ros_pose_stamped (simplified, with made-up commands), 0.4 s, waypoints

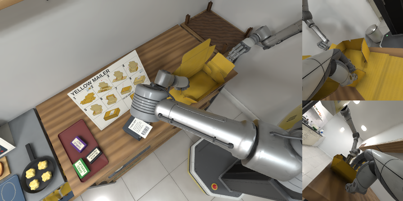R 512 -315 92, 11 68 -72, -4 73 68, 55, tips 13 15 134, 25 87 135, 6 87 135, -11 87 132. L 563 88 53, 19 -17 -97, 51 86 -5, 0, tips 17 -42 133, 23 -56 135, 7 -54 134, -11 -52 129. Base. Camera 258 496 916, 37 -22 -90, -59 -80 -5
right_pose: {position: {x: 0.5121, y: -0.3149, z: 0.0918}, orientation: {x: 0.003, y: 0.929, z: 0.367, w: 0.057}}
right_gripper: {position: 0.0555}
right_thumb: {thumb_x: 0.0128, thumb_y: 0.0152, thumb_z: 0.1339}
right_index: {index_x: 0.0246, index_y: 0.0870, index_z: 0.1352}
right_middle: {middle_x: 0.0064, middle_y: 0.0867, middle_z: 0.1355}
right_ring: {ring_x: -0.0112, ring_y: 0.0874, ring_z: 0.1315}
left_pose: {position: {x: 0.5630, y: 0.0882, z: 0.0528}, orientation: {x: 0.257, y: 0.958, z: -0.057, w: 0.114}}
left_gripper: {position: 0.0000}
left_thumb: {thumb_x: 0.0172, thumb_y: -0.0420, thumb_z: 0.1331}
left_index: {index_x: 0.0232, index_y: -0.0561, index_z: 0.1351}
left_middle: {middle_x: 0.0069, middle_y: -0.0541, middle_z: 0.1343}
left_ring: {ring_x: -0.0112, ring_y: -0.0522, ring_z: 0.1295}
base: {forward: 0.0000, left: 0.0000, turn_left: 0.000}

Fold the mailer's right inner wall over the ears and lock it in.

right_pose: {position: {x: 0.5131, y: -0.3130, z: 0.0787}, orientation: {x: 0.002, y: 0.930, z: 0.363, w: 0.057}}
right_gripper: {position: 0.0557}
right_thumb: {thumb_x: 0.0122, thumb_y: 0.0149, thumb_z: 0.1338}
right_index: {index_x: 0.0246, index_y: 0.0871, index_z: 0.1352}
right_middle: {middle_x: 0.0064, middle_y: 0.0869, middle_z: 0.1355}
right_ring: {ring_x: -0.0112, ring_y: 0.0876, ring_z: 0.1315}
left_pose: {position: {x: 0.5634, y: 0.0882, z: 0.0491}, orientation: {x: 0.258, y: 0.958, z: -0.058, w: 0.113}}
left_gripper: {position: 0.0004}
left_thumb: {thumb_x: 0.0122, thumb_y: -0.0681, thumb_z: 0.1221}
left_index: {index_x: 0.0213, index_y: -0.0400, index_z: 0.1274}
left_middle: {middle_x: 0.0061, middle_y: -0.0473, middle_z: 0.1304}
left_ring: {ring_x: -0.0111, ring_y: -0.0499, ring_z: 0.1283}
